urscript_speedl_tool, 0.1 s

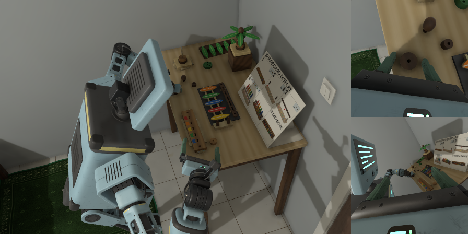R -5 943 701, 8 7 99, 92 39 -10, 110. L -142 1362 1439, 14 78 61, 98 0 -22, 68. Base. Camera 1379, -7 74 67, 99 10 0

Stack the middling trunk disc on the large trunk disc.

speedl(in_tool([0.000, 0.000, 0.000, 0.00, 0.00, 0.00]), a=5) # right
rq_move(0) # right
speedl(in_tool([-0.003, 0.000, 0.006, 0.00, 0.00, 0.00]), a=5) # left
rq_move(189) # left
set_base([0.000, 0.000, 0.00])
